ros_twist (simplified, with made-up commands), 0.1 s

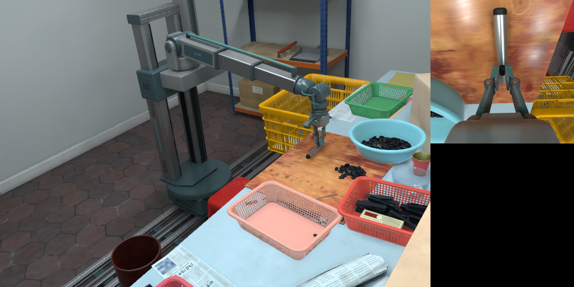R 913 -61 768, 0 0 -100, -100 1 0, 12. Base. Camera 1670 -1429 1629, -63 61 -47, 74 66 -12

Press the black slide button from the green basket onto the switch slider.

twist: {linear: {x: 0.004, y: -0.005, z: -0.025}, angular: {x: 0.00, y: 0.00, z: 0.00}}
gripper: {position: 0.000}
cmd_vel: {linear: {x: 0.000, y: 0.000}, angular: {z: 0.00}}
